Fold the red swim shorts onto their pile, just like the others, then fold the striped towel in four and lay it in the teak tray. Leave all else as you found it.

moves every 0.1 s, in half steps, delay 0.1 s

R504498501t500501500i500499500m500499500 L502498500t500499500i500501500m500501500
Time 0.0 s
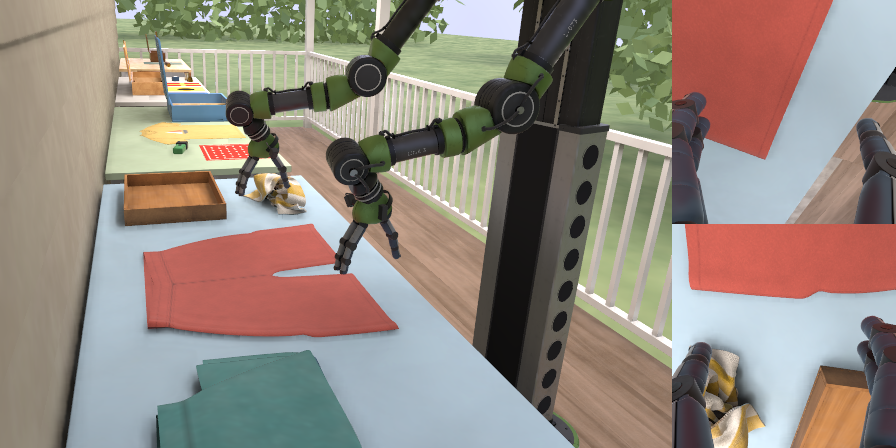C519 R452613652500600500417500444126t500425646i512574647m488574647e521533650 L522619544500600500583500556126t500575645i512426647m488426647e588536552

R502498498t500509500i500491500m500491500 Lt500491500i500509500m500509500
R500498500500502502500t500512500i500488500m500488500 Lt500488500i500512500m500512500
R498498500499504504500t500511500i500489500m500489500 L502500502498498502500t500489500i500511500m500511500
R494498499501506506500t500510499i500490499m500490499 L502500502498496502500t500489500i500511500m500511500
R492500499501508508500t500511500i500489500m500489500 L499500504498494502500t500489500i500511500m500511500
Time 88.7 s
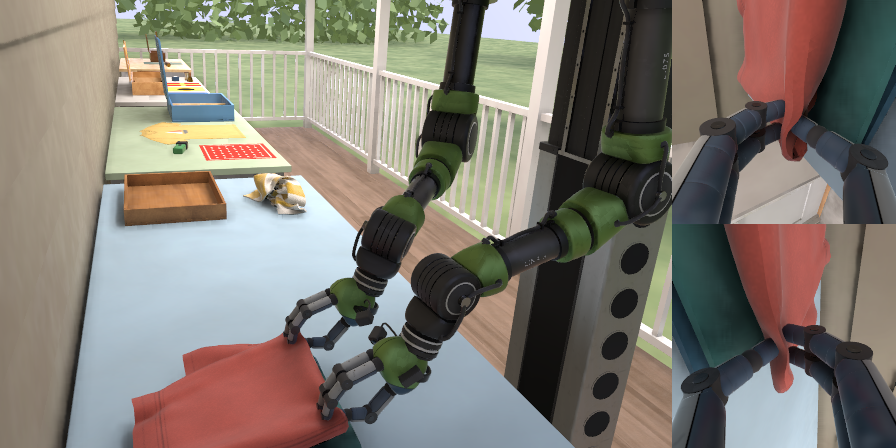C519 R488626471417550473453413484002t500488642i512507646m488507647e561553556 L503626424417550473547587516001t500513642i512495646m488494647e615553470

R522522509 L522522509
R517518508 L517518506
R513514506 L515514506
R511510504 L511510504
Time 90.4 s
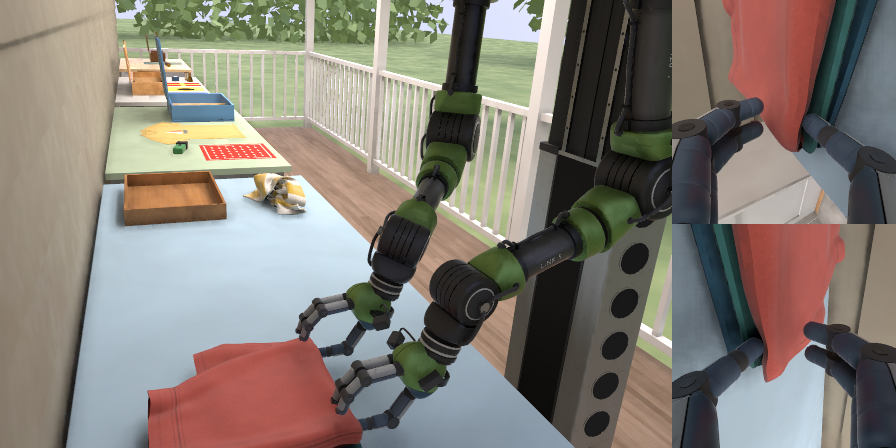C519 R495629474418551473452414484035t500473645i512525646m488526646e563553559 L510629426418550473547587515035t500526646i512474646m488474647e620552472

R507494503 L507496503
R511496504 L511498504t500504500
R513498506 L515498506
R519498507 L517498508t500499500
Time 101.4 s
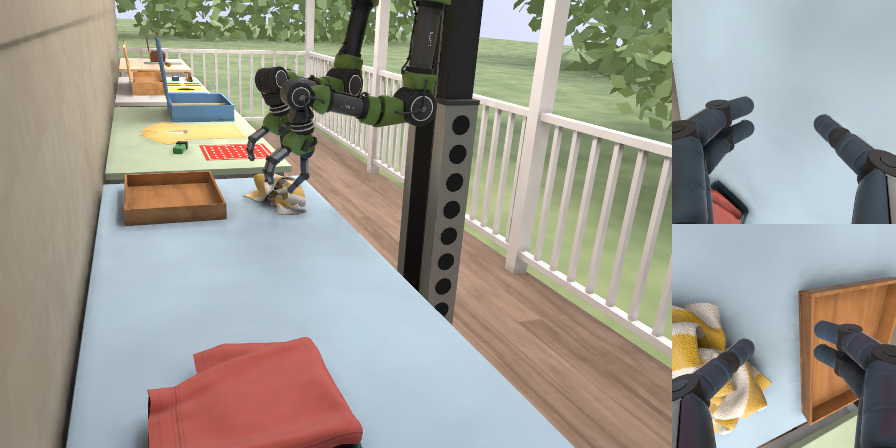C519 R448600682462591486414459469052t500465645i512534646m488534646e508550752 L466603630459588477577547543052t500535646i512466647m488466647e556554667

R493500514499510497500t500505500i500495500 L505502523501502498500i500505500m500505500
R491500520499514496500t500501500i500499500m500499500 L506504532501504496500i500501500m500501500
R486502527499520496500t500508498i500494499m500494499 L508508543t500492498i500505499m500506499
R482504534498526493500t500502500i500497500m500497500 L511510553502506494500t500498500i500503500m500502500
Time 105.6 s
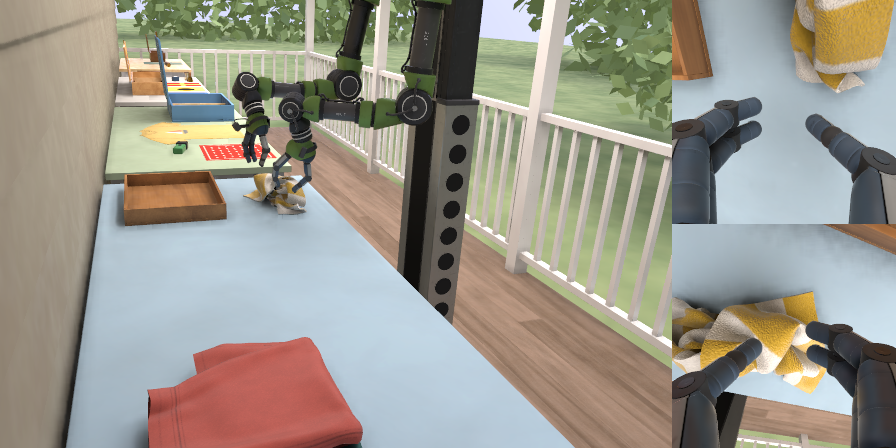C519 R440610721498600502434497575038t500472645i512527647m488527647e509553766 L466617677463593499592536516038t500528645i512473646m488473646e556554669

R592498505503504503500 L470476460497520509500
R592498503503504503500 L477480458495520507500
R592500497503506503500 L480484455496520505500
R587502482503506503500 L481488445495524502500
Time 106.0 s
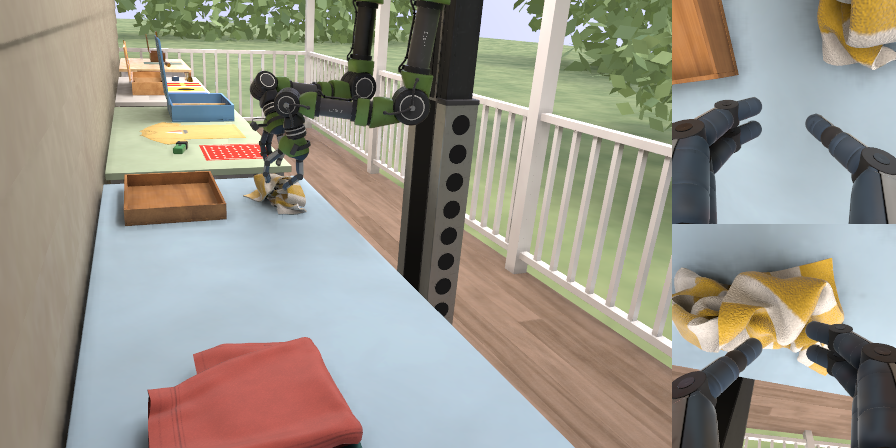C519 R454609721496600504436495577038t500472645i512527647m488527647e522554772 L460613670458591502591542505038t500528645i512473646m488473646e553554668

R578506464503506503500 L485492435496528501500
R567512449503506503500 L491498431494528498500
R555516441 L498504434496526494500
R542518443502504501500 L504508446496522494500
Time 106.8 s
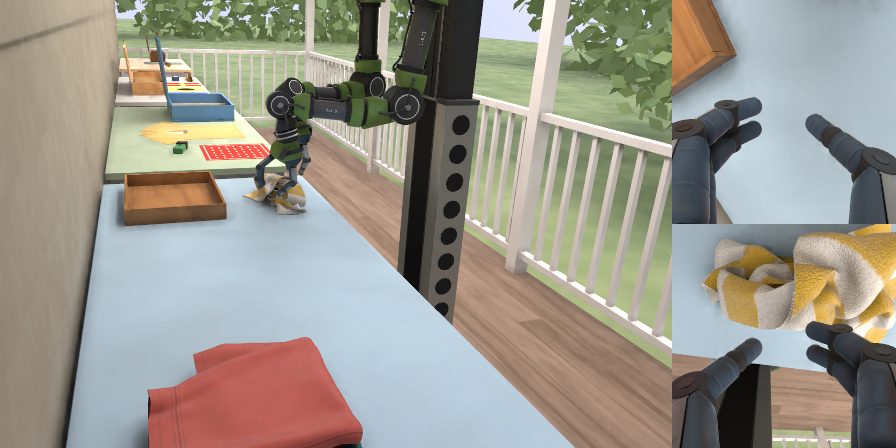C519 R472613709494599508440490579038t500472645i512527647m488527647e528554777 L457613653462592509590539481038t500528645i512473646m488473646e548553666

hold
hold
hold
B500500499
B501499492
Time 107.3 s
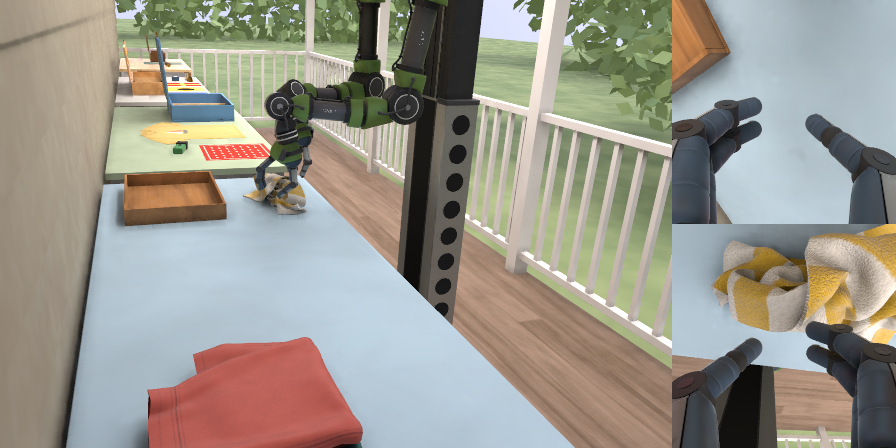C519 R473613707494600508441490580038t500472645i512527647m488527647e528554776 L458614652464593509590537479038t500528645i512473646m488473646e547553666

B502498479
B504497463
B506496449
B507495438
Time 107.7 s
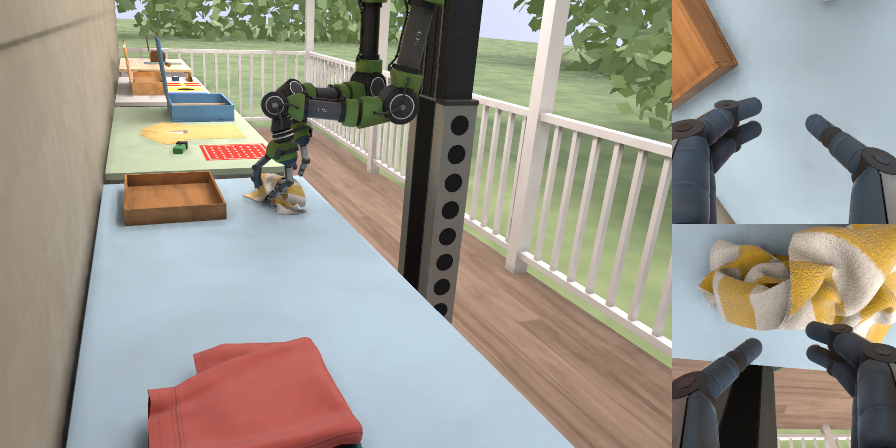C519 R471613712495599508445490583038t500472645i512527647m488527647e529554778 L453614658464593511589538474038t500528645i512473646m488473646e543553667

B507495430
B508494426
B508494425
B508494427
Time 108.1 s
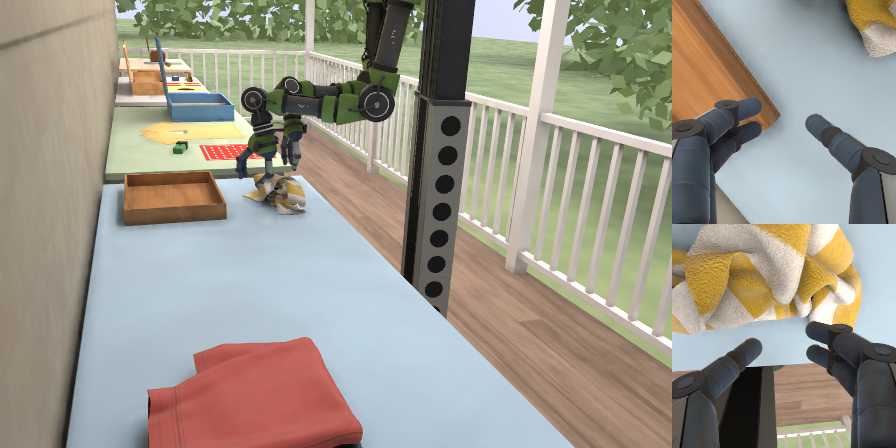C519 R465613733497600509465490593038t500472645i512527647m488527647e538554786 L436614685467593518581537455038t500528645i512473646m488473646e524553675

B507495433
B506496443
B504497455
B503498470
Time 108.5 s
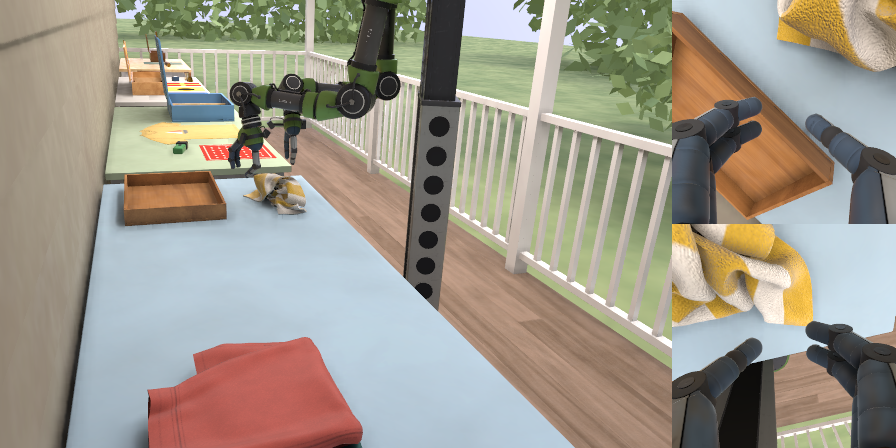C519 R465614752499600509482490598038t500472645i512527647m488527647e546554790 L427614709471593524572537441038t500528645i512473646m488473646e513553683

B502499485
hold
hold
R502502498 L502502500 B500500500
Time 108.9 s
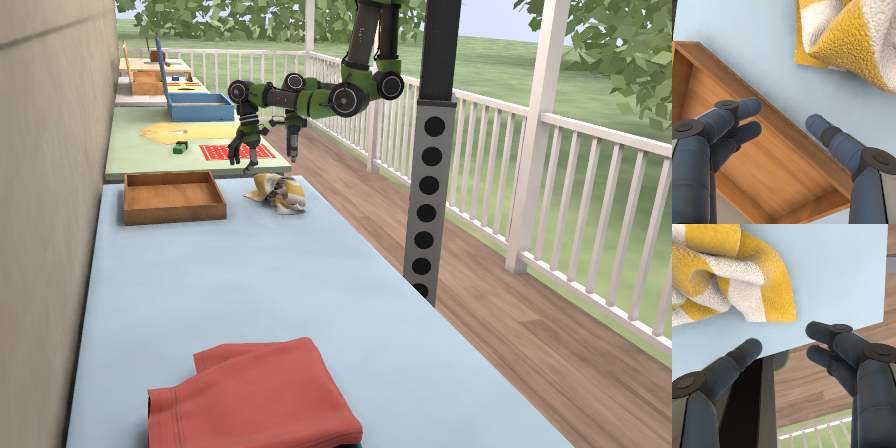C519 R465613756499600510486490599038t500472645i512527647m488527647e547554791 L426614715472593525569537438038t500528645i512473646m488473646e512553684

R502504500 L502506500498500498500
R502510500498500500500 L502512502495500495500
R502516500 L503520504493500493500
R504524499496500499500 L503528504491500491500
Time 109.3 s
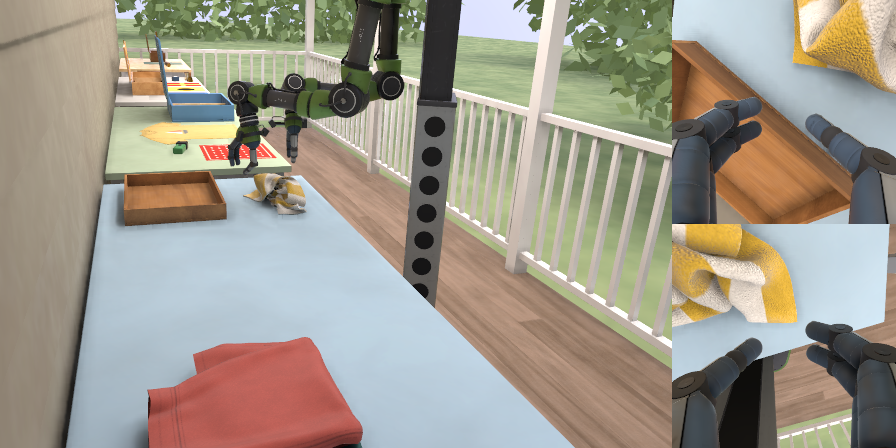C519 R465614756499600509486491599038t500472645i512527647m488527647e547554791 L426615715474593524570536438038t500528645i512473646m488473646e510553685

R504528499494502499500 L503534504490502489500
R504534497 L503540506488502486500
R502538500494502501500 L503544506487502484500
R502540500494500501500 L505546507485500484500
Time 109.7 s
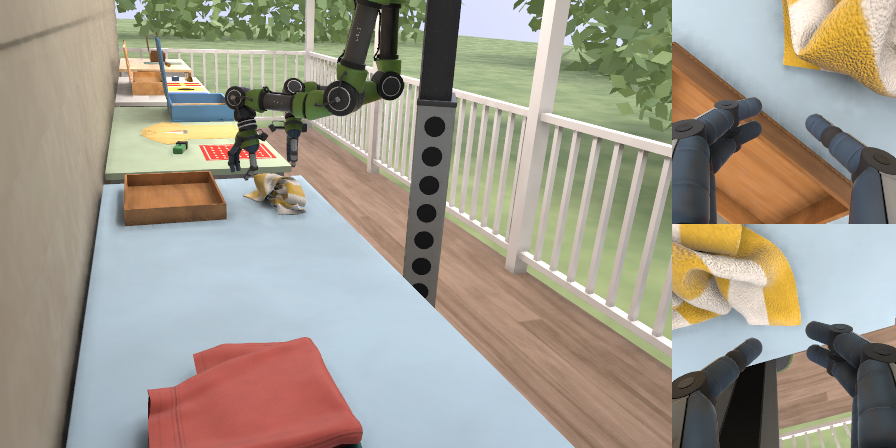C519 R466618755499600507487493599038t500472645i512527647m488527647e547554791 L427620715479596520571529436038t500528645i512473646m488473646e507552686

R502540500494500501500 L505546505485500484500
R502540500494500499500 L505546507486500486500
R502540500 L505544507486502486500
R502542500494500499500 L505546507485500484500
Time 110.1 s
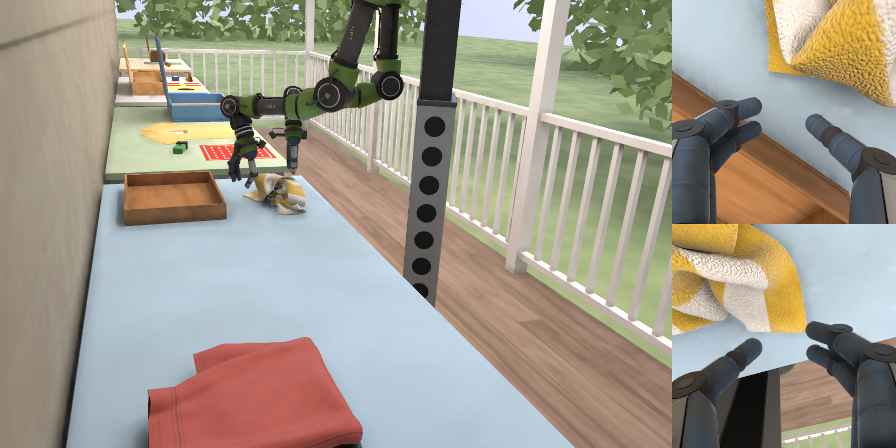C519 R466625755499600504487496599038t500472645i512527647m488527647e547554790 L427627716487598512573517434038t500528645i512473646m488473646e500550690

R502544500 L508544509485500484500
R502544500496500501500 L510538515486500486500
R502542500496500501500 L515530520488500488500
R502534500 L521520527
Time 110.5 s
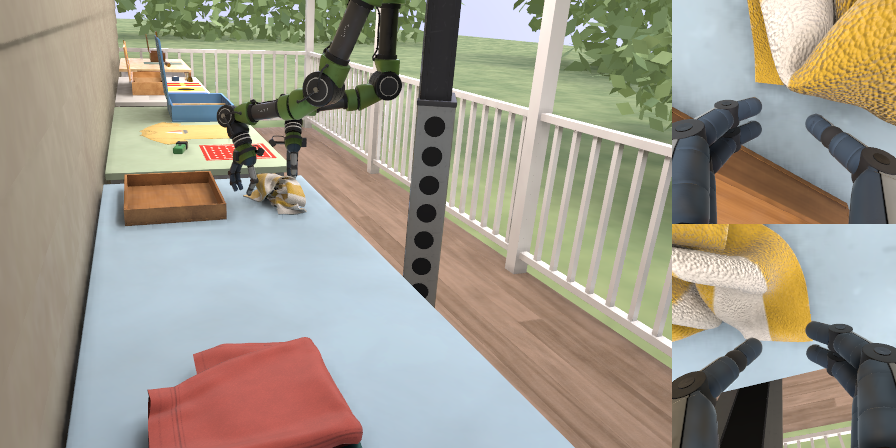C519 R466632755500600501487499599038t500472645i512527647m488527647e545554790 L428635717496600504574506433038t500528645i512473646m488473646e491547695

R502526500 L525514530495500495500
R502518500 L527508528
R502512500 L522504525
R502508500 L517500519
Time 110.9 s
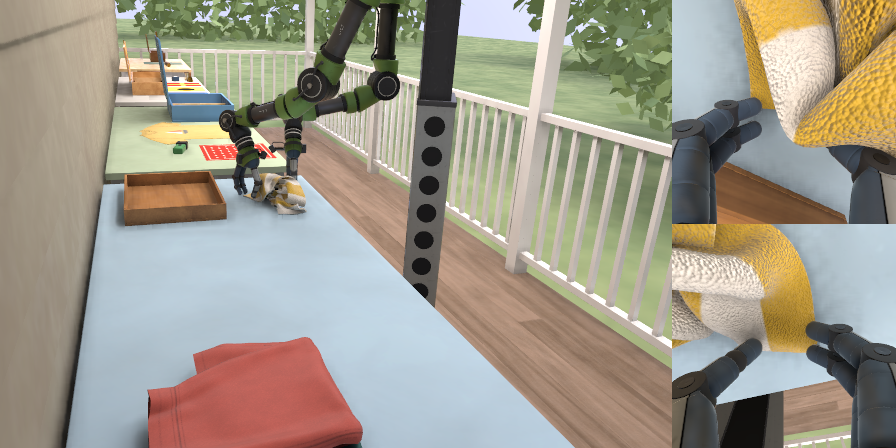C519 R466637755500600500487500599038t500472645i512527647m488527647e544554790 L431638722499600500574500432038t500528645i512473646m488473646e489545698

L512500512
R502502500 L507498507
hold
hold
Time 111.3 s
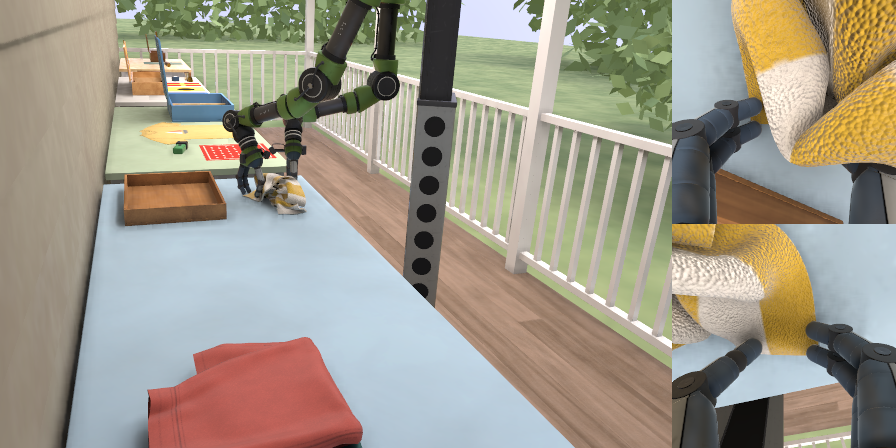C519 R466638755500600500487500599038t500472645i512527647m488527647e544554790 L433638724500600500574500432038t500528645i512473646m488473646e489545699

hold
R502500500 L502500500
L502502500
R502502500 L502504500
R502504500 L502504500
L502506500
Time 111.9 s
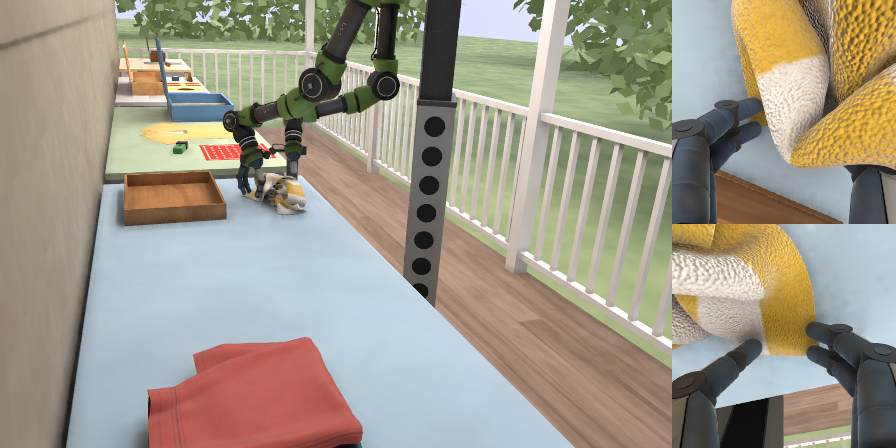C519 R466638755500600500487500599038t500472645i512527647m488527647e543554790 L434639724500600500574500432038t500528645i512473646m488473646e489545699

R502504500 L502506500
R502504500 L502506500
R502504500 L502506500
R500504500 L502506500
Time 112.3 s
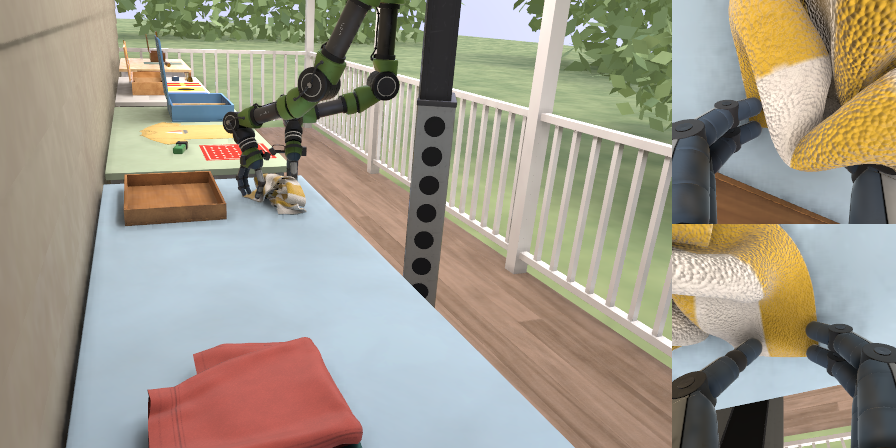C519 R466639755500600500487500599038t500472645i512527647m488527647e543554789 L434639725500600500574500432038t500528645i512473646m488473646e489545699

R500504500 L502506500
R500504500 L502506500
R502504500 Li500500501
hold
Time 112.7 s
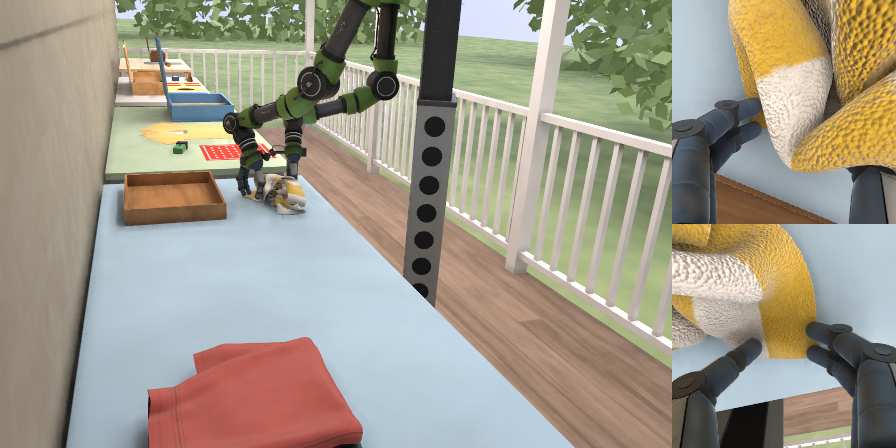C519 R466640755500600500487500599038t500472645i512527647m488527647e543554789 L434640725500600500574500432038t500528645i512473646m488473646e488544700

hold
Rt500504500i500496500m500496500 Lt500496500i500504500m500503500
Rt500505500i500495500m500495500 Lt500495500i500505500m500504500
Rm500495500 Lm500504500
R502504500t500505500i500495500m500495500 L504504497t500495500i500505500m500504500
Rt500505500i500495500m500495500 Li500505500m500504500
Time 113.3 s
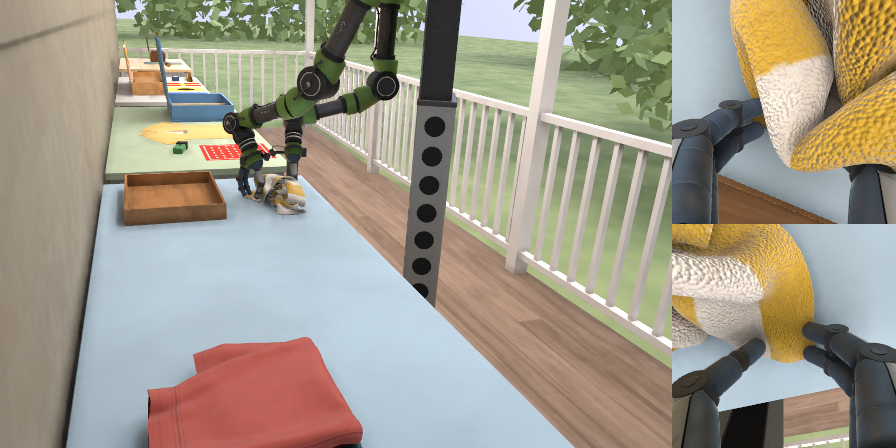C519 R466640755500600500487500599031t500476645i512523647m488523647e543554789 L433640725500600500574500432032t500525645i512476646m488476646e488544700

Rt500505500i500495500m500495500 Lt500496500m500504500
Rt500505500i500495500m500495500 Lt500496500i500504500m500504500
Rt500505500i500495500m500495500 Lt500496500i500504500m500504500
Rt500505500i500495500m500495500 Lt500496500i500504500m500504500
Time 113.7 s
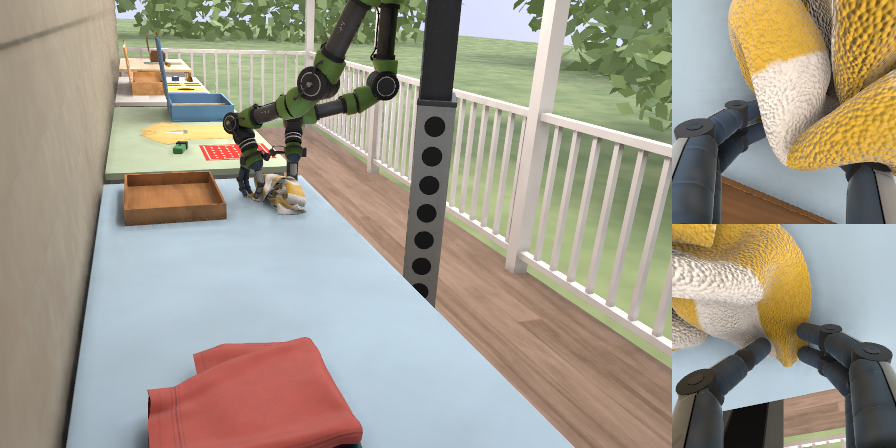C519 R466640755500600500487500599019t500481645i512518646m488518647e543554789 L434640725500600500574500432022t500521645i512481646m488481646e488545700

Rt500505500i500495500m500495500 Lt500496500i500504500m500504500
Rt500504500i500495500m500495500 Lt500496500i500504500m500504500
Rt500504500i500495500m500495500 Lt500496500i500504500m500504500
Rt500504500i500495500m500495500 Lt500496500i500504500m500504500
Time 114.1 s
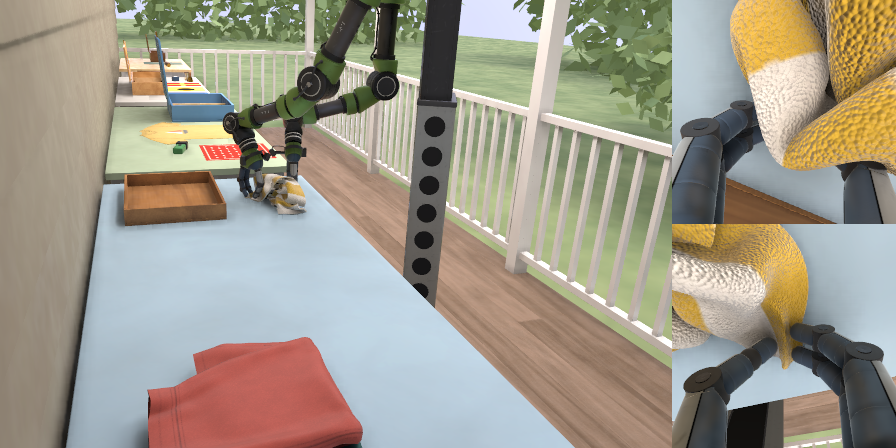C519 R466640755500600500487500599009t500486645i512512646m488512647e543554789 L434640725500600500574500432014t500516645i512485646m488485646e488545700

Rt500504500i500495500m500495500 Lt500496500i500504500m500504500
Rt500505500i500495500m500495500 Lt500496500i500504500m500504500
R502504500t500501500i500495500m500494500 Li500504500m500504500
R502504500i500494499m500493499 L502506500t500496500i500504500m500504500
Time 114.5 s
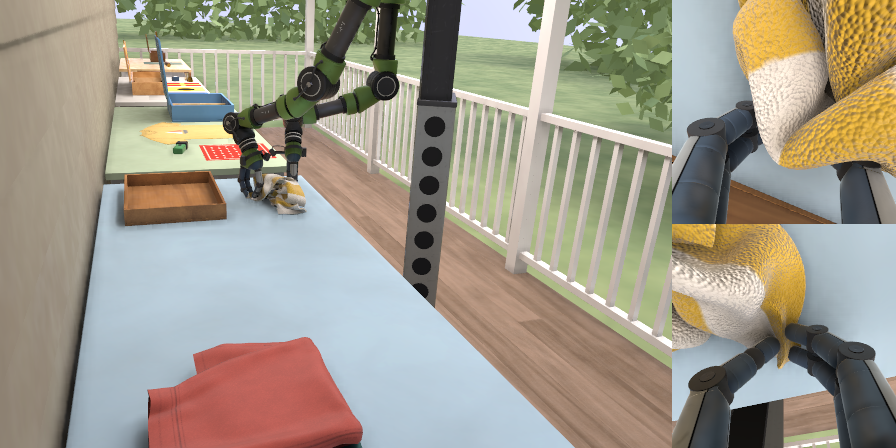C519 R466640755500600500487500599004t500488646i512509647m488510647e543554789 L434640725500600500574500432006t500513645i512489646m488489646e488545700

Rt500500499i500493499m500492499 Li500504500m500504500
Ri500493499m500498499 Lt500501500i500505500m500504500
Ri500493499 L504504497i500505500m500505500
R502502498t500515494i500490495m500488494 Li500505500m500505500
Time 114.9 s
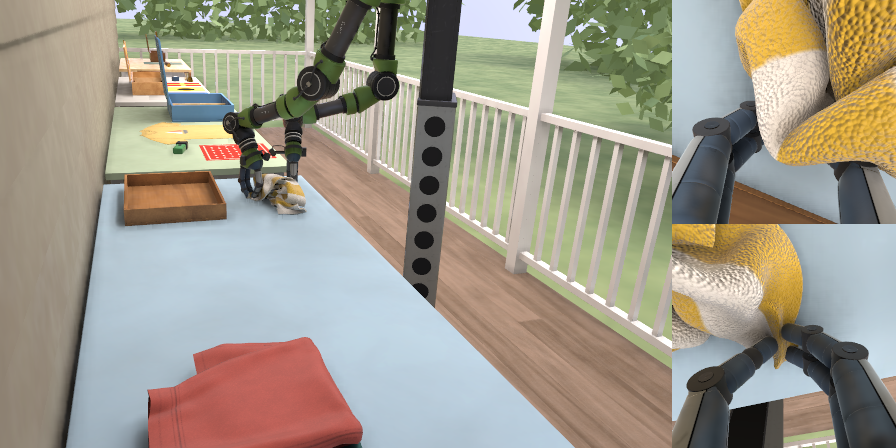C519 R466640755500600500487500599003t500486646i512506648m488507648e543554789 L433640725500600500574500432003t500512646i512491647m488492647e488544700

Rt500527486i500481489m500478489 Li500506500m500506500
R502504498t500535477i500474483m500471483 Lm500506499
Rt500534478 Li500502499m500502499
Lt500485494i500511494m500511494
R502502500 Lt500473485i500520488m500521488
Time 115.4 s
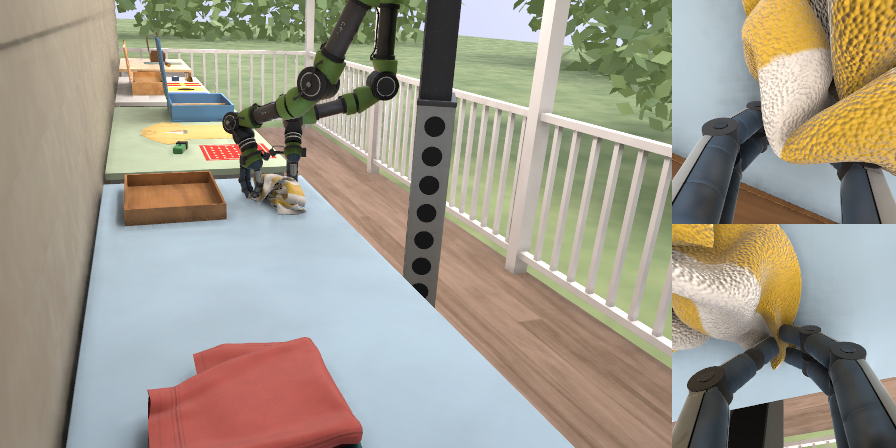C519 R466640755500600500487500599000t500489645i512504646m488505646e543554789 L433640725499600500574501432002t500515646i512495647m488496647e488545700

Lt500466479i500527484m500527483
R502504500 Li500526485
Lt500469480i500525485
hold
L504504499
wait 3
